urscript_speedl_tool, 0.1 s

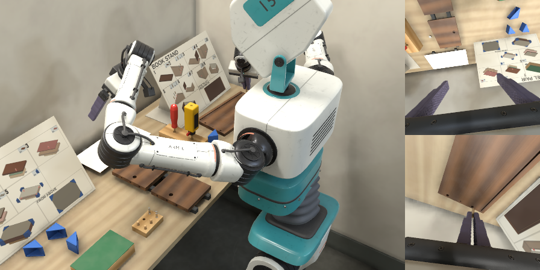R 206 1072 1841, 17 86 48, -95 1 32, 6. L -286 765 1196, -48 82 32, -55 0 -83, 128. Base. Camera 1947, 0 59 81, 100 0 0

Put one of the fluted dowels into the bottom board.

speedl(in_tool([0.005, -0.005, 0.072, -0.02, 0.01, 0.11]), a=5) # right
rq_move(255) # right
speedl(in_tool([0.000, 0.000, 0.000, 0.00, 0.00, 0.00]), a=5) # left
rq_move(0) # left
set_base([0.000, 0.000, 0.00])
